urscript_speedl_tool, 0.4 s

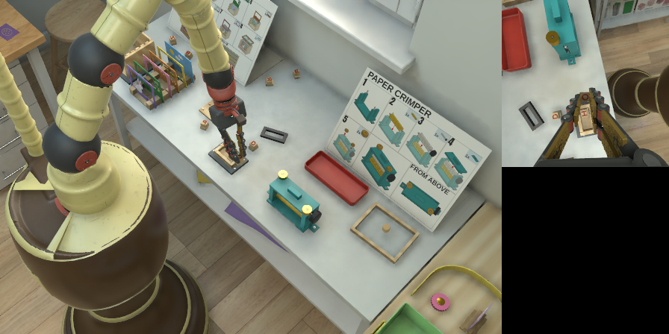R -36 1401 1010, 18 95 -24, -82 1 -57, 17. Camera 2254, 0 83 56, 100 0 0

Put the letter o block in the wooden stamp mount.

speedl(in_tool([-0.148, -0.003, -0.005, 0.10, 0.01, -0.33]), a=5)
rq_move(255)
